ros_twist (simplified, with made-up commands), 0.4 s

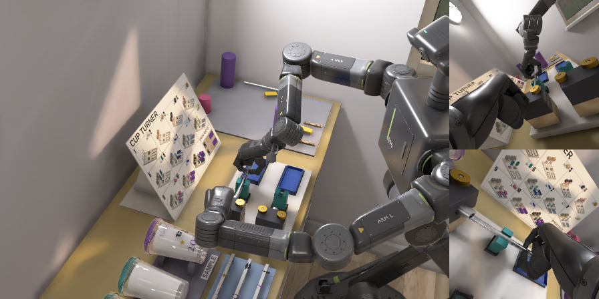R 457 -150 879, -2 -4 -100, 92 -39 0, 0, tips 18 36 105, 19 56 107, 6 45 63, -10 43 55, -22 42 50. L 536 36 917, -16 -52 -84, 18 82 -55, 0, tips 21 -44 80, 17 -51 125, 6 -43 75, -10 -40 67, -22 -39 60. Base. Camera 669 1136 2029, -8 -77 -63, -100 6 6

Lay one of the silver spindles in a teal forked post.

right_twist: {linear: {x: 0.002, y: 0.008, z: -0.009}, angular: {x: 0.06, y: -0.04, z: 0.00}}
right_gripper: {position: 0.000}
right_thumb: {thumb_x: 0.000, thumb_y: 0.000, thumb_z: 0.000}
right_index: {index_x: 0.000, index_y: 0.000, index_z: 0.000}
right_middle: {middle_x: 0.000, middle_y: 0.000, middle_z: 0.000}
right_ring: {ring_x: 0.000, ring_y: 0.000, ring_z: 0.000}
right_little: {little_x: 0.000, little_y: 0.000, little_z: 0.000}
left_twist: {linear: {x: -0.001, y: -0.001, z: 0.000}, angular: {x: 0.00, y: 0.00, z: 0.00}}
left_gripper: {position: 0.000}
left_thumb: {thumb_x: 0.000, thumb_y: 0.000, thumb_z: 0.000}
left_index: {index_x: 0.000, index_y: 0.000, index_z: 0.000}
left_middle: {middle_x: 0.000, middle_y: 0.000, middle_z: 0.000}
left_ring: {ring_x: 0.000, ring_y: 0.000, ring_z: 0.000}
left_little: {little_x: 0.000, little_y: 0.000, little_z: 0.000}
cmd_vel: {linear: {x: 0.000, y: 0.000}, angular: {z: 0.000}}
